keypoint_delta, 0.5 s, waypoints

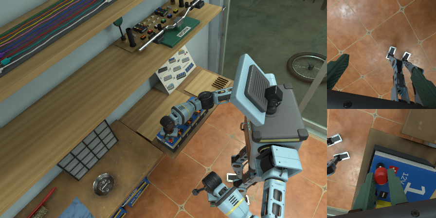R -137 1326 739, -1 100 0, -98 -1 17, 21. L 80 1244 341, 0 100 0, -5 0 100, 104. Base. Camera 1474, -11 79 60, 99 14 0

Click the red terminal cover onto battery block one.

R502518500479501503520501495 L500500500 B500500500
